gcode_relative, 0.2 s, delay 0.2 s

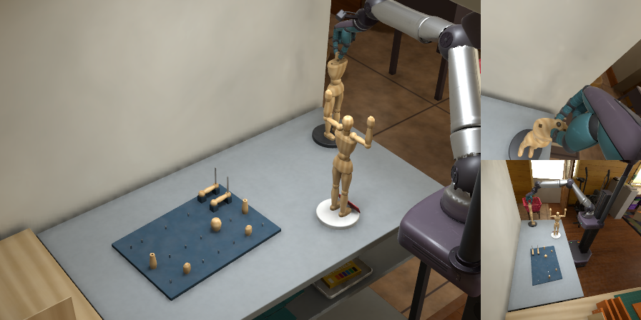R 759 -215 332, 4 16 -99, 97 -26 0, 6, tips 15 32 124, 16 59 125, 7 45 62, -10 42 56, -22 42 51. Base. Camera -703 1328 1517, 62 -49 -61, -62 -79 0

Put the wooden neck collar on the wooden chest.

G91 G1 X0.0 Y-0.1 Z-0.7 A0.0 B0.0 C0.0 S0.0
